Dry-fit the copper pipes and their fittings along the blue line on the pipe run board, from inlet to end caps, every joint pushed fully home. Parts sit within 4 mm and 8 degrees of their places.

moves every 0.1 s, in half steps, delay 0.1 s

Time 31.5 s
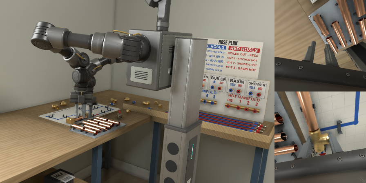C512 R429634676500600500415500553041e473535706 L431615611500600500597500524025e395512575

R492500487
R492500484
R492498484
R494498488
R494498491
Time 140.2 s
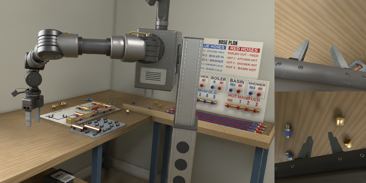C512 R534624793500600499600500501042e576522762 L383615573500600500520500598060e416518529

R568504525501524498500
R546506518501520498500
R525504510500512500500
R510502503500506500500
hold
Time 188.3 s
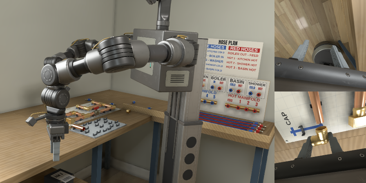C512 R386626653500600500585500447041e413531701 L431615491500600500461500592060e483518473

R500512500
R500526500
R502534501
R500530500
R502524501
R502516501
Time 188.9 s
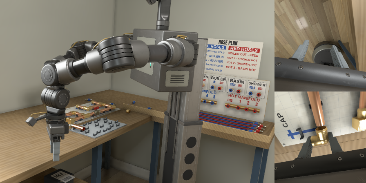C512 R386632653501600500585500447041e413535699 L431615491500600500461500592060e483518473

R504508505
R506502509
R508500513
R509500514
R509498514
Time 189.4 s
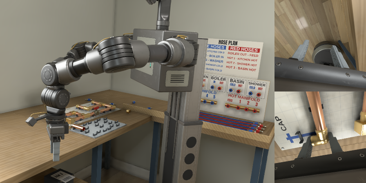C512 R387634655500600500585500448041e415536701 L431615491500600500461500592060e483518473

R508498513
R506500509
R505500506
hold
hold
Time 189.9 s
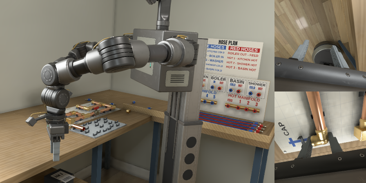C512 R389634658500600500585500448041e416536704 L431615491500600500461500592060e483518473

hold
R500500500500500500510
hold
hold
hold
hold
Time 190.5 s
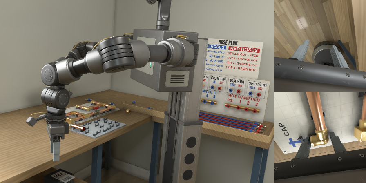C512 R389634658500600500585500448051e416536704 L431615491500600500461500592060e483518473

hold
R500490500
R500476500
R502456497500496500500e499468509
R509440494500488500500
R516440485502478501475
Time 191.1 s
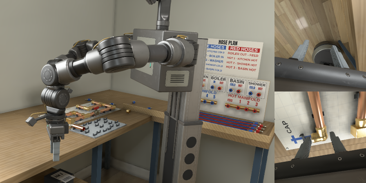C512 R389627657500600500587500450051e415531705 L431615491500600500461500592060e483518473

R526458474500468500500
R536482464500460500500
R543494457500456500500
R546500454500456500500
R548500454500458500500
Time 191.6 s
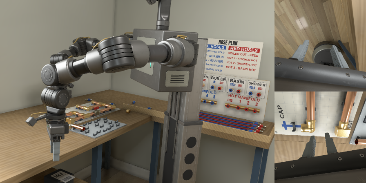C512 R398621648499600500598500480026e414528702 L431615491500600500461500592060e483518473

R550500452500458500500e484494461
R551500450501458498500e480482453
R549498449501456498500e480486449
R550500452500456500500e484494454
R550500452500458500500e486500455
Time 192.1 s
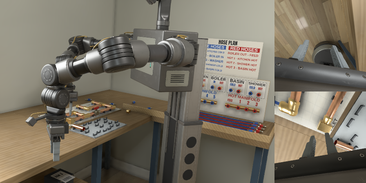C512 R410621636500600500599500517026e409527691 L431615491500600500461500592060e483518473

R548502454500458500500
R546502454500458500500
R542506459500456500500
R533508467498462499500
R522510479500470497500
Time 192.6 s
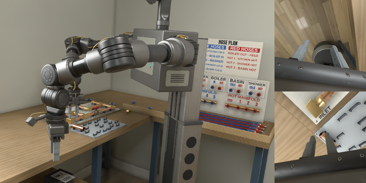C512 R420622626500600500586500551026e407529679 L431615491500600500461500592060e483518473

R513506489500458500500
R506504495500424500500
R501500498500420500500
R500500500500450500500
R499500502500484500500
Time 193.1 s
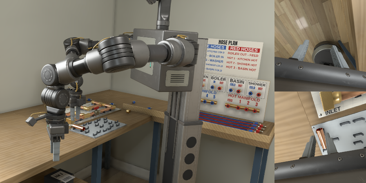C512 R422623624500600500553500585026e406529677 L431615491500600500461500592060e483518473

hold
hold
R500514500
R498530499
R500540500e502522494
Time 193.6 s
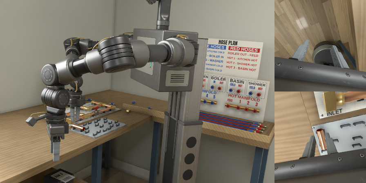C512 R422626624500600500552500585026e406531677 L431615491500600500461500592060e483518473

R501536498
R501530498
R500522500
R500514500
R500508500
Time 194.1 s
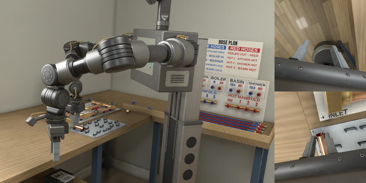C512 R422633624500600500552500585026e407535676 L431615491500600500461500592060e483518473

hold
R500502500500502500474
hold
L500500500
hold
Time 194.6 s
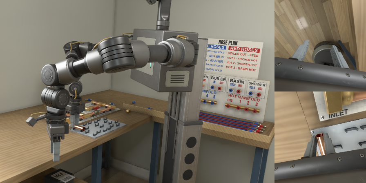C512 R422633624500600500553500585020e407535676 L431615491500600500461500592060e483518473

R502500501
R500490503
R496476505
R482454514
R468440527
R449450542
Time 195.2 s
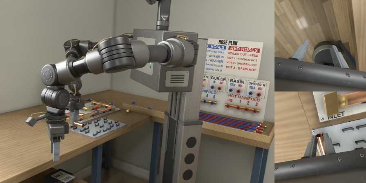C512 R419625627500600500553500585020e407530680 L431615491500600500461500592060e483518473

R436470555
R423488565
R417496571e517482565
R413500573e516482553
R413500573
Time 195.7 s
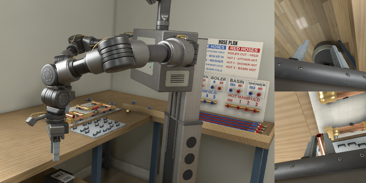C512 R400621643501600500553500585020e410524695 L431615491500600500461500592060e483518473

R416500572
R414498571
R416500572
R417502571
R427506563
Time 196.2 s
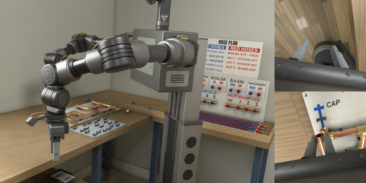C512 R380621661500600500553500585020e413523702 L431615491500600500461500592060e483518473

R438510551
R457512536
R471508523
R487504511
hold
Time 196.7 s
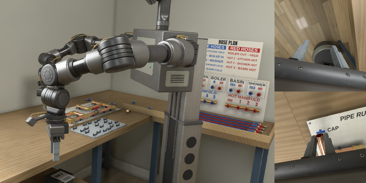C512 R369624669500600500553500585020e413524701 L431615491500600500461500592060e483518473

hold
hold
hold
R502514501
R500526503
R500534503500498500500
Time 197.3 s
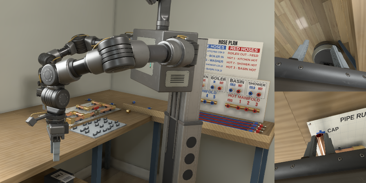C512 R370625669500600500553500585020e412526700 L431615491500600500461500592060e483518473

R498532499e498512489
R501526498
R502516497
R505506496
R509502494
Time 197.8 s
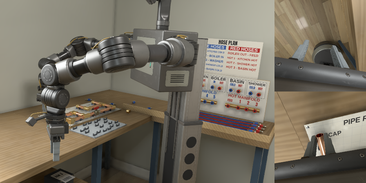C512 R370632669500600500552500585020e412528698 L431615491500600500461500592060e483518473

R513500492
R516500492
R513498492
R513498492
R509498494
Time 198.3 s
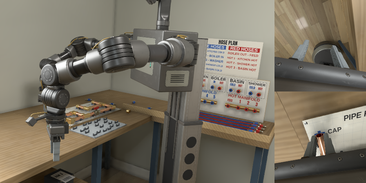C512 R373632667500600500552500585020e412528700 L431615491500600500461500592060e483518473

R508500496
hold
hold
hold
R500500500500500500510
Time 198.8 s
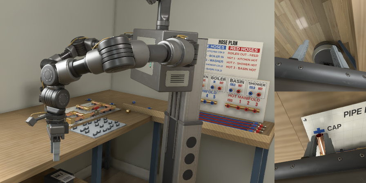C512 R374632667500600500552500585020e413528700 L431615491500600500461500592060e483518473

hold
hold
hold
R500492500
R500480500
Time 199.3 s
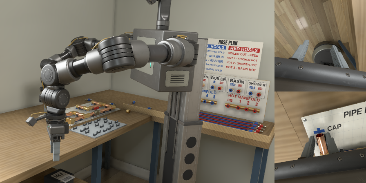C512 R374632667500600500552500585030e413528700 L431615491500600500461500592060e483518473

R506460502
R514440505
R529440514500498500512
R548456522
R570478536500496500500
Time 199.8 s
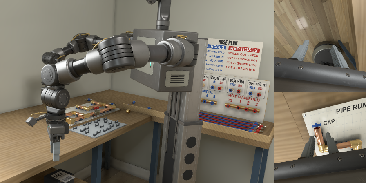C512 R379620669500600500552500586031e416522708 L431615491500600500461500592060e483518473

R586492545500496500500
R597498550498496499500e551492579
R602500550500496497500
R604500548501496498500
R601498548500496500500
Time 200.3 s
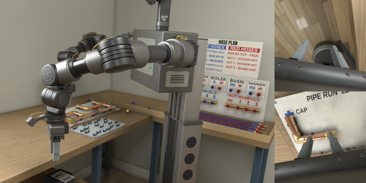C512 R402619680500600500549500587042e429520726 L431615491500600500461500592060e483519473

R604500551500496500500
R604500551498496499500
R602500550500496497500
R600500550501496498500
R601500548501496498500
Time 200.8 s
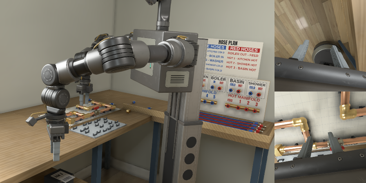C512 R427619692500600500546500589042e448522742 L431615491500600500461500592060e483519473

R601500548500496500500
R604500551498496499500
R603500552500496500500
R602500554500496500500
R596500555500496500500e633490535
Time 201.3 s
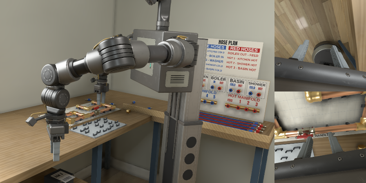C512 R453619704499600500543500591042e474521754 L431615491500600500461500592060e483519473

R594500558500496500500e650492528
R594500561500496500500e663490517
R601500558500496500500e670484504
R606502552500496500500e670484490
R602510540501494498500e652496477
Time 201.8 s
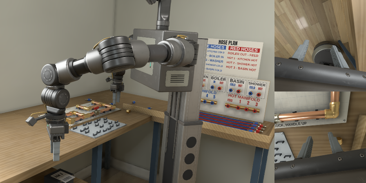C512 R477619718499600500539501592042e513518757 L431615491500600500461500592060e483518473

R592522530e637512471
R569530518500496500500e603516471
R545530516e570518474
R525520510500498500500
hold
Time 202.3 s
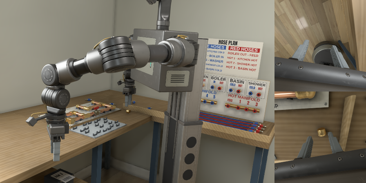C512 R492625723500600500537500593042e536521750 L431615491500600500461500592060e483519473

hold
hold
hold
R500516500
R500532500
R500546500
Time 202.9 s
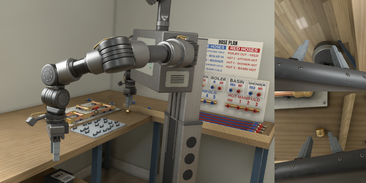C512 R493627723500600500537500593042e537524750 L431615491500600500461500592060e483519473

R500548500500498500500
R500540500
R500528500
R500514500
R500508500
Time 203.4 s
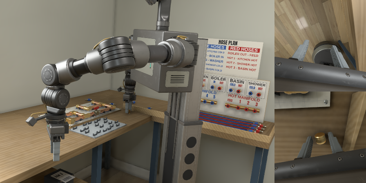C512 R493636723500600500536500593042e537531749 L431615491500600500461500592060e483519473

hold
hold
hold
R500498500500500500460
R500498500500500500460e505504496
R500500500500500500460
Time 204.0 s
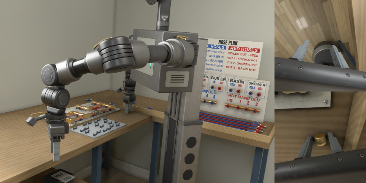C512 R493637723500600500536500593040e537532749 L431615491500600500461500592060e483519473

R500500500500500500468
hold
hold
R500494500
R498482499
R487458493500502500500
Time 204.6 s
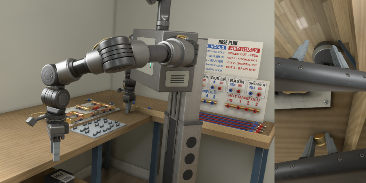C512 R493636723500600500536500593027e538531749 L431615491500600500461500592060e483518473

R471432486
R446420486500504500500
R421422487e391442535
R401442483500504500500e368464528
R392468469500504500500e349490524
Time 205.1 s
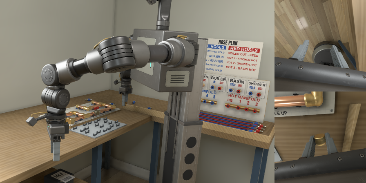C512 R481620721500600500538500592027e517518756 L431615491500600500461500592060e483518473

R394488453500504500500e335506509
R400496440500504500500e335514496
R405500436500504500500e340512485
R406500439500504500500e354514473
R404500445500504500500
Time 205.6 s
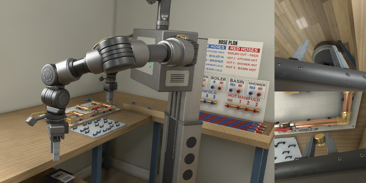C512 R456617708500600500541500591027e478520755 L431615491500600500461500592060e483518473

R402498451500504500500
R400498454500504500500
R397500455500504500500
R395500454499504502500
R400500454499504502500
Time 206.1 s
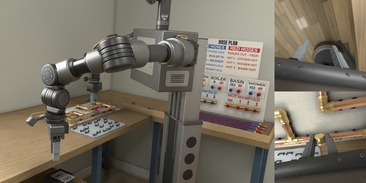C512 R431617697501600500544500590027e452521745 L431615491500600500461500592060e483518473

R401498456500504503500
R400498454502504501500e420496440
R400498454500504500500e422494434
R397498455500504500500e429492434
R398500456499504502500e433498432
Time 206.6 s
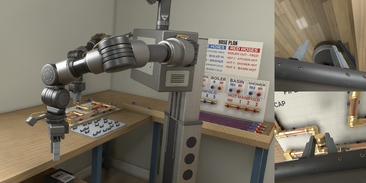C512 R406617686501600500548500588027e433520730 L431615491500600500461500592060e483518473

R400500454500504503500
R400500454500504503500
R400504454500504500500
R405516458500504500500
R415534463502504501500
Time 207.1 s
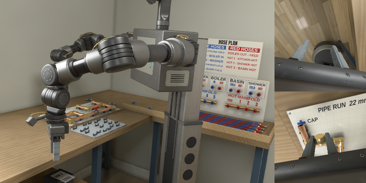C512 R381618675501600500551500586027e418522711 L431615491500600500461500592060e483518473

R436542473500504503500
R457538481
R479524492
R492510497
R499502502
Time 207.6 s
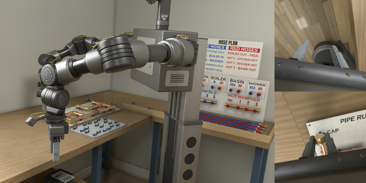C512 R369626670500600500552500585027e413527700 L431615491500600500461500592060e483518473

hold
hold
R500514500
R500526500501502498500
R503534500
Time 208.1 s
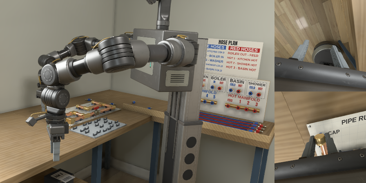C512 R369628670500600500553500585027e413528700 L431615491500600500461500592060e483518473

R500532500500500500500
R501526498
R503516500
R507508497
R509502494
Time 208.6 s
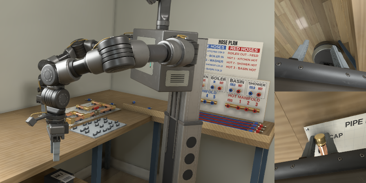C512 R369634670500600500553500585027e412532698 L431615491500600500461500592060e483518473

R513500492e499494502
R516500492
R515500493
R513500492
R510500493
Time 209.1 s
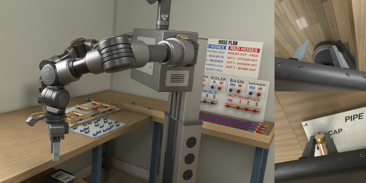C512 R372634668500600500553500585027e413531699 L431615491500600500461500592060e483518473

R508500496
R504500498
hold
hold
R501502498500500500510
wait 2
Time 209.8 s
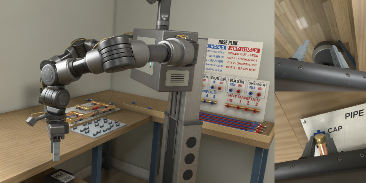C512 R373634667500600500553500585031e413531699 L431615491500600500461500592060e483518473

hold
R499488502
R500472500
R501450498
R501432496
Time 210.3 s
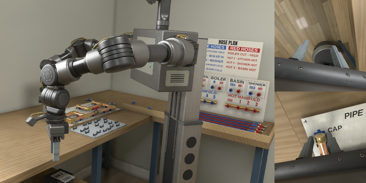C512 R373631667500600500553500585037e413528701 L431615491500600500461500592060e483518473

R500428483500500500523
R501440461
R504458434
R505464408
R506466393e471482427
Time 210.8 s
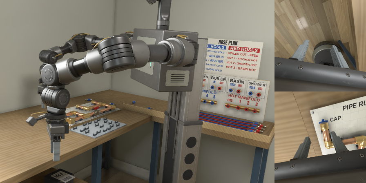C512 R374617658500600500553500585060e411522696 L431615491500600500461500592060e483518473

R506466396e474478424
R505472418e481472434
R502478442e488476452
R501490471e494488474
Re497496490
